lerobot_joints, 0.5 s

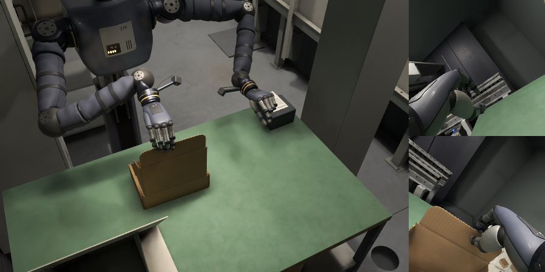R joints 67 19 -65 107 10 -96 69, 615 -35 288, 44 -4 -90, 89 -9 44, 3, tips 15 35 125, 21 53 126, 4 53 126, -13 54 122, -28 57 110. L joints 36 76 -69 111 -57 -42 130, 582 360 182, 81 -4 -59, -59 3 -81, 14, tips 15 -26 125, 15 -67 125, 6 -43 74, -10 -40 66, -22 -39 60. Torso joints 804. Base. Camera 1371 -330 1150, -61 34 -71, 49 87 0
{"right_j1.pos": 67.2, "right_j2.pos": 18.9, "right_j3.pos": -65.3, "right_j4.pos": 107.1, "right_j5.pos": 9.5, "right_j6.pos": -96.2, "right_j7.pos": 68.9, "right_grip.pos": 3, "right_thumb_x.pos": 15.2, "right_thumb_y.pos": 35.0, "right_thumb_z.pos": 124.5, "right_index_x.pos": 20.7, "right_index_y.pos": 53.2, "right_index_z.pos": 125.6, "right_middle_x.pos": 4.1, "right_middle_y.pos": 52.6, "right_middle_z.pos": 125.6, "right_ring_x.pos": -12.7, "right_ring_y.pos": 54.5, "right_ring_z.pos": 121.9, "right_little_x.pos": -27.6, "right_little_y.pos": 56.9, "right_little_z.pos": 109.7, "left_j1.pos": 36.2, "left_j2.pos": 76.3, "left_j3.pos": -69.3, "left_j4.pos": 110.7, "left_j5.pos": -56.7, "left_j6.pos": -42.3, "left_j7.pos": 130.4, "left_grip.pos": 14, "left_thumb_x.pos": 15.0, "left_thumb_y.pos": -26.4, "left_thumb_z.pos": 124.6, "left_index_x.pos": 15.5, "left_index_y.pos": -67.1, "left_index_z.pos": 125.4, "left_middle_x.pos": 6.3, "left_middle_y.pos": -43.5, "left_middle_z.pos": 74.0, "left_ring_x.pos": -10.0, "left_ring_y.pos": -40.0, "left_ring_z.pos": 65.9, "left_little_x.pos": -21.6, "left_little_y.pos": -39.2, "left_little_z.pos": 59.7, "t1.pos": 804.0, "forward.pos": 0.0, "left.pos": 0.0, "turn_left.pos": 0.0}

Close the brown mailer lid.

{"right_j1.pos": 66.6, "right_j2.pos": 19.0, "right_j3.pos": -65.4, "right_j4.pos": 109.0, "right_j5.pos": 9.0, "right_j6.pos": -97.7, "right_j7.pos": 69.4, "right_grip.pos": 0, "right_thumb_x.pos": 16.1, "right_thumb_y.pos": 52.2, "right_thumb_z.pos": 119.6, "right_index_x.pos": 20.7, "right_index_y.pos": 47.8, "right_index_z.pos": 122.7, "right_middle_x.pos": 4.0, "right_middle_y.pos": 49.5, "right_middle_z.pos": 123.0, "right_ring_x.pos": -11.9, "right_ring_y.pos": 52.4, "right_ring_z.pos": 120.7, "right_little_x.pos": -27.7, "right_little_y.pos": 54.8, "right_little_z.pos": 108.8, "left_j1.pos": 36.2, "left_j2.pos": 76.3, "left_j3.pos": -69.3, "left_j4.pos": 110.7, "left_j5.pos": -56.7, "left_j6.pos": -42.4, "left_j7.pos": 130.5, "left_grip.pos": 15, "left_thumb_x.pos": 15.0, "left_thumb_y.pos": -26.2, "left_thumb_z.pos": 124.7, "left_index_x.pos": 15.3, "left_index_y.pos": -67.5, "left_index_z.pos": 125.5, "left_middle_x.pos": 6.2, "left_middle_y.pos": -43.7, "left_middle_z.pos": 73.3, "left_ring_x.pos": -10.0, "left_ring_y.pos": -40.0, "left_ring_z.pos": 66.0, "left_little_x.pos": -21.4, "left_little_y.pos": -39.3, "left_little_z.pos": 59.8, "t1.pos": 804.0, "forward.pos": 0.0, "left.pos": 0.0, "turn_left.pos": 0.0}
